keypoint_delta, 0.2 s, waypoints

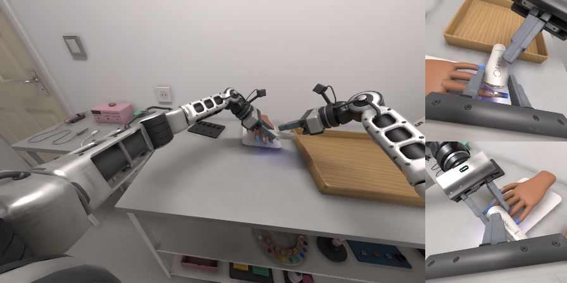R 255 251 454, -62 57 54, 66 0 75, 0. L 226 285 473, 80 58 -16, -20 0 -98, 46. Base. Head 26 35. Camera 384, 0 57 82, 100 0 0

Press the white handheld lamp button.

R486506512500500500500500500 L500500500502500510498500491 B500500500 E501500
